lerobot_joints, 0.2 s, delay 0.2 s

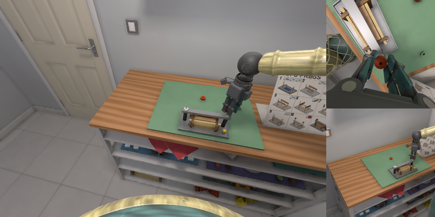R joints 132 53 43 118 -73 -70 -164, 645 -291 150, 0 0 -100, 57 -82 0, 29. Torso joints 648. Base. Camera 132 3 640, 71 3 -70, 5 -100 0
{"j1.pos": 132.2, "j2.pos": 53.3, "j3.pos": 42.6, "j4.pos": 117.7, "j5.pos": -73.1, "j6.pos": -69.5, "j7.pos": -163.7, "grip.pos": 26, "t1.pos": 648.5, "forward.pos": 0.0, "left.pos": 0.0, "turn_left.pos": 0.0}

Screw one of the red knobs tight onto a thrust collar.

{"j1.pos": 131.8, "j2.pos": 53.1, "j3.pos": 42.3, "j4.pos": 117.9, "j5.pos": -73.6, "j6.pos": -68.8, "j7.pos": -163.3, "grip.pos": 23, "t1.pos": 648.5, "forward.pos": -0.1, "left.pos": 0.0, "turn_left.pos": 0.0}
